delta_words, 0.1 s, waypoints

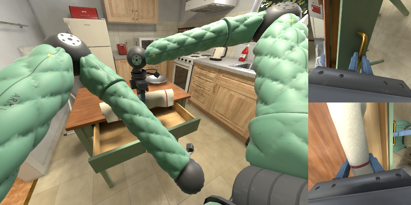R -69 287 462, 0 100 1, 41 0 -91, 52. L 23 453 296, -36 53 77, 23 85 -48, 12. Base. Camera 1239, 0 55 84, 100 0 0

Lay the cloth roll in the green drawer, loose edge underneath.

R right 1 down 2 near 4 tipaway 0 close 10 L right 3 up 1 near 6 tipnear 1 close 11 B500500500
